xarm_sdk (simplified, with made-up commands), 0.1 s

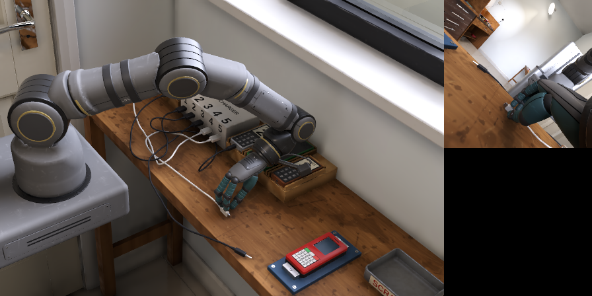R 351 -195 821, -37 1 -93, -93 2 37, 8, tips 13 29 105, 18 49 105, 3 50 105. Base. Camera -267 -941 1689, 50 63 -60, 81 -59 5
arm.set_servo_cartesian([351.3, -195.5, 820.7, 158.0, 0.0, -91.5])
arm.set_gripper_position(80)
arm.move_thumb(12.9, 29.2, 104.6)
arm.move_index(17.9, 49.3, 105.2)
arm.move_middle(3.3, 49.5, 105.0)
base.move(0.0, 0.0, 0.0)

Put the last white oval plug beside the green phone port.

arm.set_servo_cartesian([350.4, -194.9, 815.4, 158.8, -0.1, -91.6])
arm.move_thumb(12.6, 29.5, 104.2)
arm.move_index(18.1, 49.2, 105.4)
arm.move_middle(3.3, 50.0, 104.7)
base.move(0.1, 0.0, 0.0)
